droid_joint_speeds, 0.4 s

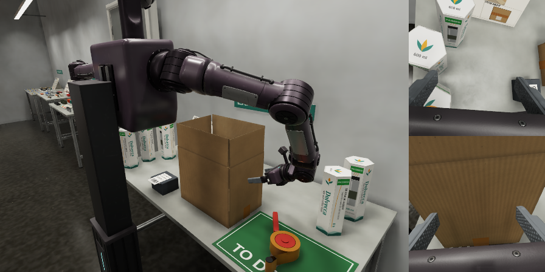R joints 64 61 -115 75 -12 60 -147, 432 -244 240, -1 91 -42, 100 1 0, 110. L joints 101 106 -102 69 -72 26 -126, 348 667 409, 48 -23 -85, -11 -97 20, 110. Torso joints 947. Base. Camera -332 -780 725, 62 72 -32, 75 -66 -3

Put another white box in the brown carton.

[0.00, 0.00, 0.00, 0.00, 0.00, 0.00, 0.00, 0.00, -0.12, 0.08, -0.37, -0.13, 0.66, -0.26, 0.17, 0.00, 0.000, 0.000, 0.000, 0.000]
